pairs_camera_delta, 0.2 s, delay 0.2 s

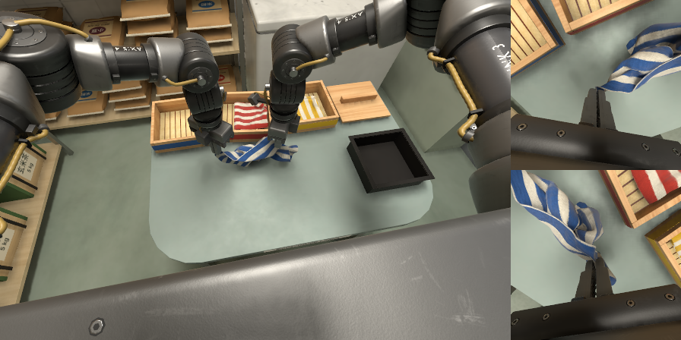R 69 -82 700, 0 49 87, 30 -83 47, 4. L -114 -60 690, 0 50 87, 85 45 -26, 2. Camera 681, 0 -49 -87

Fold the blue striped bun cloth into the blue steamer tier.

R: position x=+1 y=-4 z=-5 rotation rx=+0.0 ry=+0.0 rz=+0.1 grip=-4 | L: position x=-5 y=-3 z=-6 rotation rx=+0.5 ry=+0.5 rz=+0.9 grip=-2
